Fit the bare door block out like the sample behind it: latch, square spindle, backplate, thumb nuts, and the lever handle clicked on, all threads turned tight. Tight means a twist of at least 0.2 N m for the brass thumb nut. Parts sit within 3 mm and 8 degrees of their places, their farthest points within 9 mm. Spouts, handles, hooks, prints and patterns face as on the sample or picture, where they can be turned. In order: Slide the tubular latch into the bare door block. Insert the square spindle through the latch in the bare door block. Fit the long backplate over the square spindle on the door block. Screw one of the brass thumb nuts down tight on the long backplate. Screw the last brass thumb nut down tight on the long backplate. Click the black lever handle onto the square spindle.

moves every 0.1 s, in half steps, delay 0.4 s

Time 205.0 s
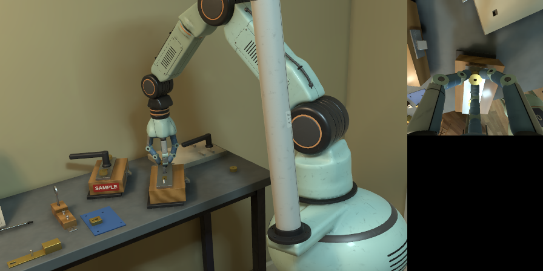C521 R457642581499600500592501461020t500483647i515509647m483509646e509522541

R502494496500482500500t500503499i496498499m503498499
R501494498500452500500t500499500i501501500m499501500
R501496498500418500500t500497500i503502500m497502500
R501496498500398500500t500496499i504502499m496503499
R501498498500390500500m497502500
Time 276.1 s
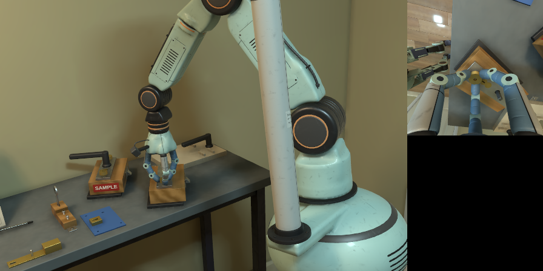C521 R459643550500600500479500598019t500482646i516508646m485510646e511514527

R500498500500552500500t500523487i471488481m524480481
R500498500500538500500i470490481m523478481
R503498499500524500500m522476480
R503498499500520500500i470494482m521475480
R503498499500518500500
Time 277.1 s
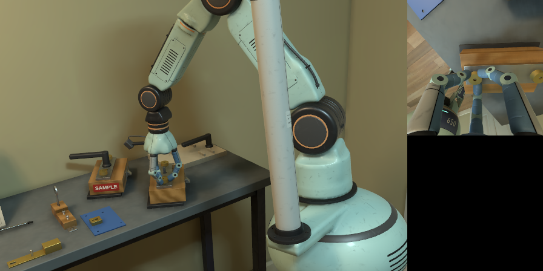C521 R459643550499600499549501587019t500483646i517504645m488513645e510514527

R501498498500518500500
R501498498500520500500i470491481m524480481
R501498498500520500500
R500500500500496500500i472489481m525482481
hold
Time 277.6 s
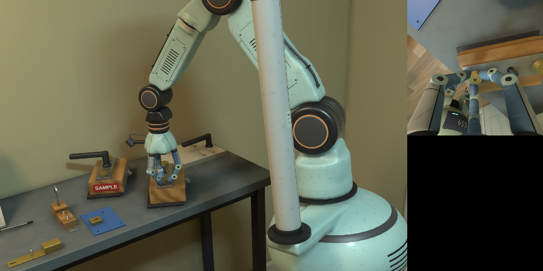C521 R459643550499600499563501578019t500483646i515509645m483506645e511514527

hold
hold
Ri473487482m526483481
Rt500517491i479490487m520487487
R501496498t500506497i492496496m507495496
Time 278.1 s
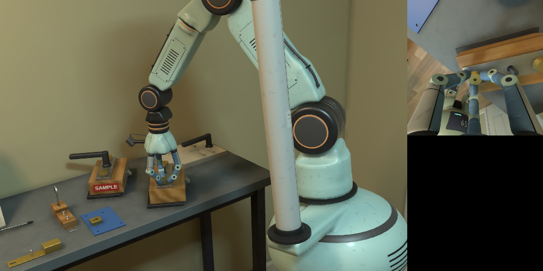C521 R459643550499600499565501576019t500483646i514510645m483506645e511514527

R500494500t500499500i501501500m499500500
R500486500t500497500i502502500m497501500
R500478500t500495500i503503500m496502500
R500474500t500494500i505503500m495504500
R500476500i505501501m497504501
R500484500m498504501
Ri502500501
hold
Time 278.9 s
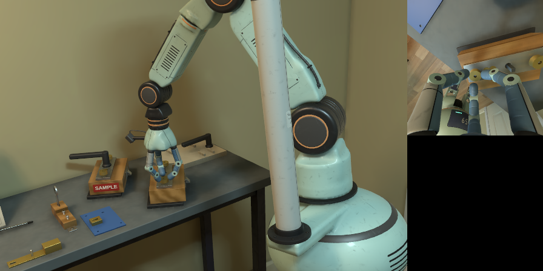C521 R459640550499600499565501576027t500478646i517512646m480508646e512513527

Ri501500500
hold
R500500500500490500500i501500500
R500500500500476500500
R500500500500456500500
R500502500500446500500
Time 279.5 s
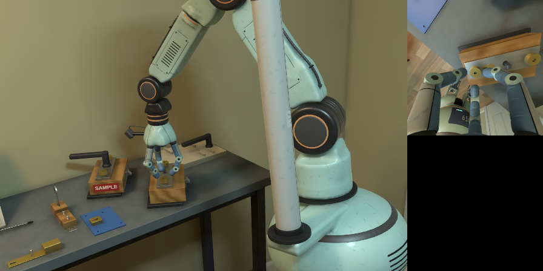C521 R459637550499600499566501576035t500475646i522513647m478513647e514511526

R500502500500462500500
R500500500500484500500
hold
hold
R500512500
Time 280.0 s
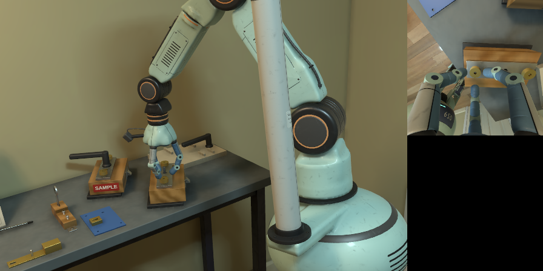C521 R459637550499600499541501591035t500475646i522513647m478513647e514512526

R500524500t500506498i492495497m508496497
R500526500t500502500i498499500m502499500
R500524500t500508497i489494495m511494495
R500516500t500498501i501501501m499501501
Rt500498501i503501501m497502501
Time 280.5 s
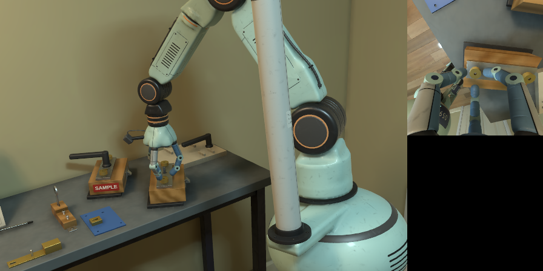C521 R459639550499600499535501594035t500475646i522513647m478512646e513512526

Rt500496502i505503502m496503502
hold
Rt500504501i497498501m503498501
R500500500500502500500t500505500i496498500
R500500500500506500500t500505500m504497500
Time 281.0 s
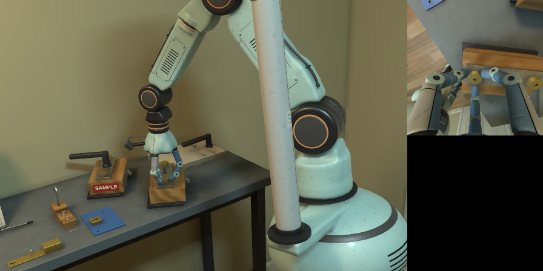C521 R459643550499600499535501594028t500477646i519511646m481511646e511514527

R500500500500512500500t500501499m501499499
R500500500500520500500t500510496i488493494m512493494
R500500500500534500500t500517491i479488487m521488487
R500500500500548500500t500519491i477487486m522487486
R500498500500552500500t500516492i479490488m520487488
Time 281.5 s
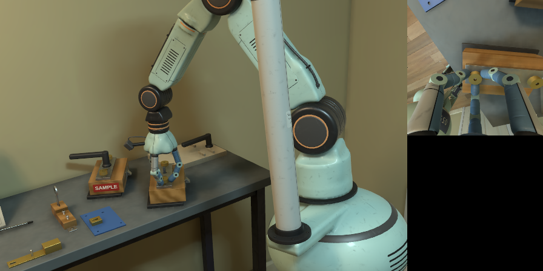C521 R459643550499600499538501593024t500481647i518510647m483510647e511514527

R500498500500552500500m518487488
R500498500500554500500i478492488m517485488
R500498500500554500500t500518491i474493486m518482486
R502498501500552500500t500520489i471493483m520479484
R502498501500554500500t500522488i468493481m521476482
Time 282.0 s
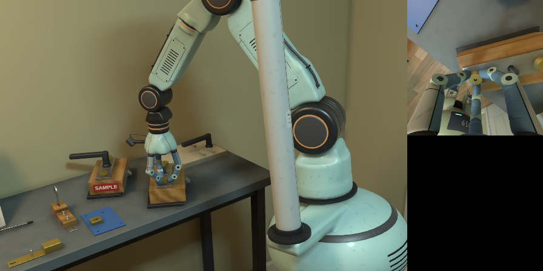C521 R459643550499600499570501572019t500483646i517506645m487512645e511514527

R503498499500554500500t500522487i469496482m520474481
R503498499500554500500i470498483m519472481
R503498497498554499500i470501483m518470481
R503498497499550497500i470503484m516467481
R502496495501532498500i471506485m515465480
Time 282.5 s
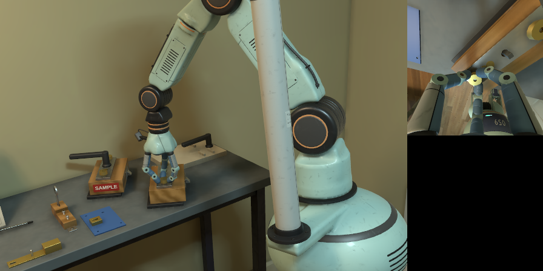C521 R459643550499600499595501530018t500483646i516501644m489515645e511514527

Rt501522487i473508487m514463480
Rt501522487i473510487m513462479
Rt501522487i473511487m513461479
Rt501517491i479508491m516471483
Rt500506498i494501498m506492497
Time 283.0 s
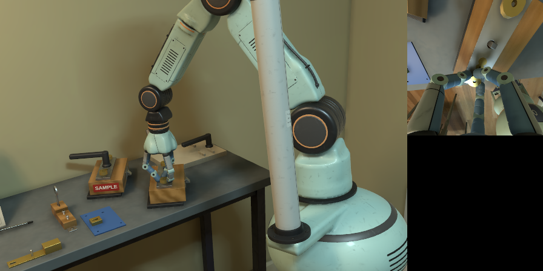C521 R459644551499600500600501491016t500484645i513497643m491518644e510514528

R502490492t500499500i501500500m499500500
R503482493t500497500i502502500m496501500
R502476495t500495499i502503499m494501500
R502474496t500492500i506511501m490498501
R500476500t500494501i507513503m490496502
R500484500t500496501i505511503m492495502
Rm495496501
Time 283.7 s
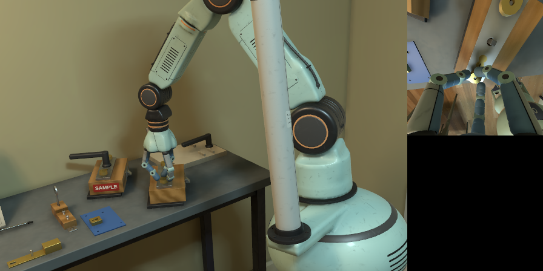C521 R459641550499600500600501491021t500482645i516498643m490519644e511514527

Rt500499501i501503501
hold
hold
R500500500500490500500
R500500500500472500500
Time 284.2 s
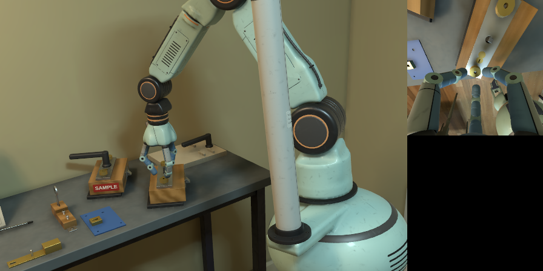C521 R459637550499600500600501491034t500475646i522511646m479514646e514511525

R500502500500440500500
R500502500500410500500
R500500500500396500500
R500500500500392500500
R500500500500394500500i500501500
R500500500499400502500
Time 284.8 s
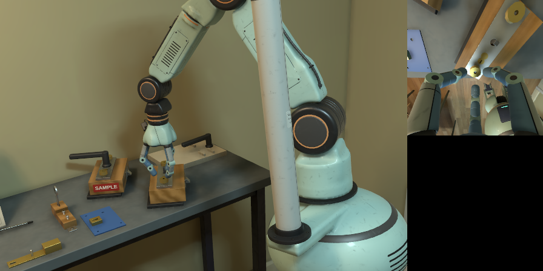C521 R459637550499600500600501507035t500474647i522512646m478513646e514511526

R500500500499438502500
R500500500500478500500
hold
hold
R500512500t500501500
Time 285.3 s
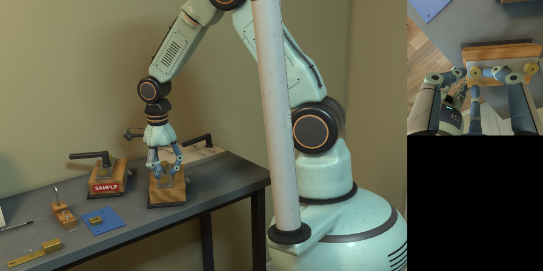C521 R459637550499600499544501590035t500474647i522513646m478513646e514512526

R502524501t500507497i492495497m507495497
R499528502t500502500i498499500m501498500
R499524502t500509497i490494496m510494496
R500514500t500498501i502501501m498501501
hold
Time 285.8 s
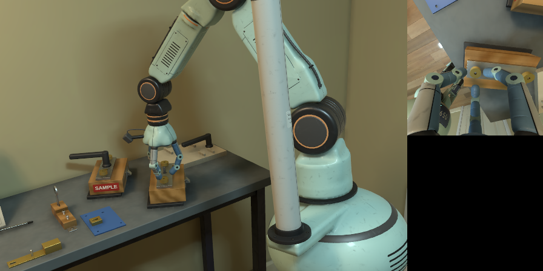C521 R459638550499600499535501594035t500474647i522513646m478513646e513512526

Rt500496502i504502503m496502503
Rt500498501i502501502m498501502
Rt500504501i497498501m503498501
R500500500500502500500t500506500i495497500m505497500
R500500500500504500500i494497499m506497499
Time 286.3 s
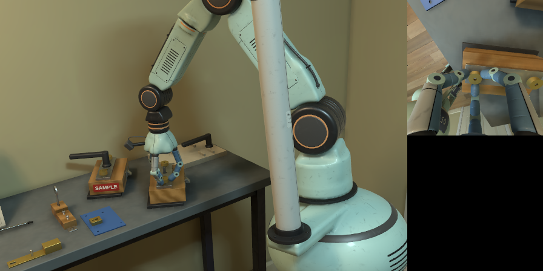C521 R459643550499600499535501594027t500478646i518511645m482511645e511514527

R500500500500512500500t500504498i494497497m506497497
R500500500500520500500t500511494i485492492m514492492
R500500500500534500500t500518491i477487486m522487486
R500500500500546500500t500521489i473486482m525484483
R500498500500552500500t500521488i472486481m525483482
